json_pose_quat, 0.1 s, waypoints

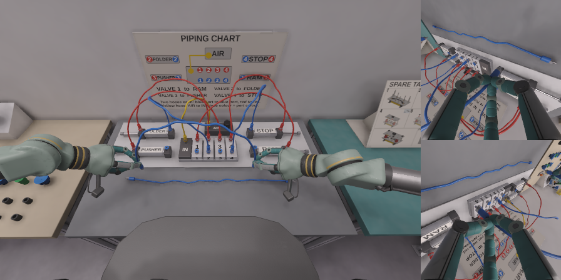R 425 -158 172, 48 64 -60, 29 54 79, 0, tips 0 -4 142, 8 0 147, -7 1 148. L 421 248 170, 39 -55 -74, -40 62 -67, 1, tips 0 8 145, 10 -3 147, -8 -2 147. Base. Head 0 50. Camera 101 0 671, 64 0 -77, 0 -100 0
{"right": {"position": [0.425, -0.158, 0.172], "rotation": [0.159, 0.245, 0.862, 0.415], "gripper": 0.000, "thumb": [0.000, -0.004, 0.142], "index": [0.008, 0.000, 0.147], "middle": [-0.007, 0.001, 0.148]}, "left": {"position": [0.421, 0.248, 0.170], "rotation": [0.114, -0.268, 0.894, -0.341], "gripper": 0.001, "thumb": [0.000, 0.008, 0.145], "index": [0.010, -0.003, 0.147], "middle": [-0.008, -0.002, 0.147]}, "base": [0.000, 0.000, 0.000], "head": [0.000, 0.874]}

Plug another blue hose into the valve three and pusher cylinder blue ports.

{"right": {"position": [0.451, -0.100, 0.171], "rotation": [0.168, 0.252, 0.845, 0.441], "gripper": 0.039, "thumb": [0.000, 0.015, 0.129], "index": [-0.029, -0.017, 0.112], "middle": [0.030, -0.018, 0.112]}, "left": {"position": [0.449, 0.232, 0.168], "rotation": [0.121, -0.276, 0.880, -0.366], "gripper": 0.000, "thumb": [0.000, 0.005, 0.144], "index": [0.000, 0.000, 0.142], "middle": [0.003, 0.001, 0.142]}, "base": [0.000, 0.000, -0.001]}
